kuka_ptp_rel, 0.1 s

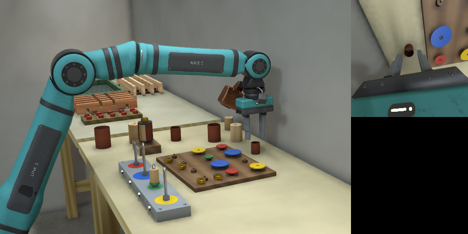R joints -4 21 76 0 82 -96, 868 52 64, 0 0 -100, -98 -17 0, 41. Camera 338 -1430 517, 18 95 -24, 98 -19 -5

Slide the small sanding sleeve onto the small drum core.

PTP_REL {A1 0.04, A2 0.11, A3 0.41, A4 0.00, A5 -0.51, A6 -0.04}
